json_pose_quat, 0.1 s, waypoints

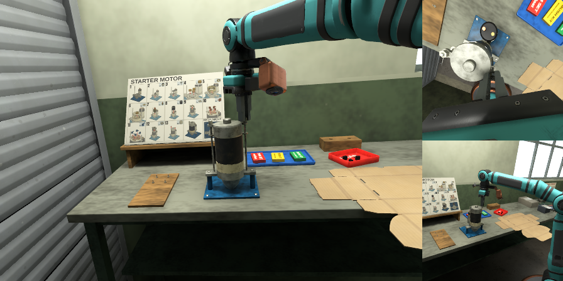R 702 -7 240, 0 0 -100, 24 -97 0, 11. Camera 61 352 385, 90 -35 -28, -38 -92 -8
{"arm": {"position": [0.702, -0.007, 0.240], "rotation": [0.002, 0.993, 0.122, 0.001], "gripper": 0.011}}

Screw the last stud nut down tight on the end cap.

{"arm": {"position": [0.703, -0.007, 0.239], "rotation": [0.002, 0.993, 0.117, 0.000], "gripper": 0.000}}
